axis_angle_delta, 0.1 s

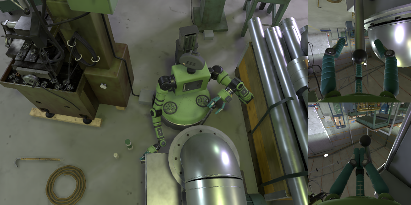R 520 -524 276, 44 -90 7, 81 36 -47, 2. L 432 16 837, 42 -81 -41, 76 56 -34, 74. Camera 1004 -455 2234, -45 7 -89, 21 98 -3

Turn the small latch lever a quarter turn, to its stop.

right position: 1.0 0.7 -0.9; rotation: 0.73 0.41 0.55 1.4; gripper: 0.7
left position: 0.5 -0.3 -0.3; rotation: 0.55 0.83 0.04 0.3
